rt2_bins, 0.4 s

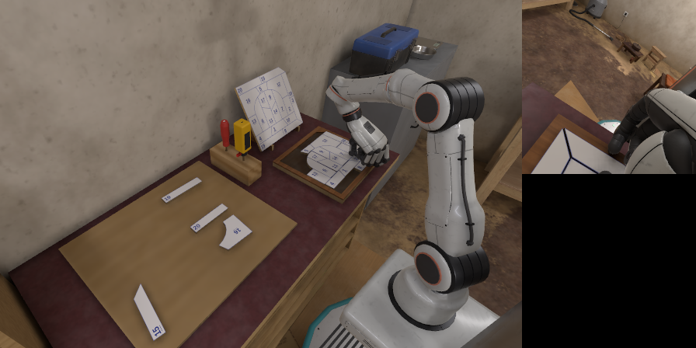R 447 -293 25, 2 -6 -100, -99 -11 -1, 13, tips 25 42 154, 25 92 157, 9 61 100, -14 57 88, -31 56 79. Base. Camera 80 575 744, 54 -50 -67, -68 -74 1

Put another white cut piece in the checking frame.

0 132 144 145 128 128 132 230 128 128 128 128 128 128 128 128 130 128 128 130 128 128 130 128 128 128
